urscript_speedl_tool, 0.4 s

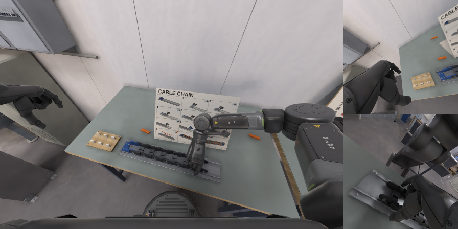R 125 585 206, 1 100 0, -26 1 -97, 59, tips 15 -4 124, 15 98 126, 7 43 74, -10 41 65, -22 40 58. L -402 286 259, 0 100 1, 0 1 -100, 49, tips 15 -3 124, 15 -90 125, 6 -43 74, -10 -40 66, -21 -39 60. Base. Head 0 48. Camera 623, 0 74 67, 100 0 0

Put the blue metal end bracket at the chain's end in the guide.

speedl(in_tool([0.062, -0.046, -0.087, 0.00, 0.00, 0.10]), a=5) # right
rq_move(97) # right
set_thumb([0.000, 0.000, 0.000]) # right
set_index([0.000, 0.000, 0.000]) # right
set_middle([0.000, 0.000, 0.000]) # right
set_ring([0.000, -0.002, 0.000]) # right
set_little([0.002, -0.003, 0.003]) # right
speedl(in_tool([0.000, -0.001, 0.000, 0.00, 0.00, 0.00]), a=5) # left
rq_move(125) # left
set_thumb([0.000, 0.000, 0.000]) # left
set_index([0.000, 0.000, 0.000]) # left
set_middle([0.000, 0.000, 0.000]) # left
set_ring([0.000, 0.000, 0.000]) # left
set_little([0.000, 0.000, 0.000]) # left
set_base([0.000, 0.000, 0.000])
set_head([0.00, 0.00])
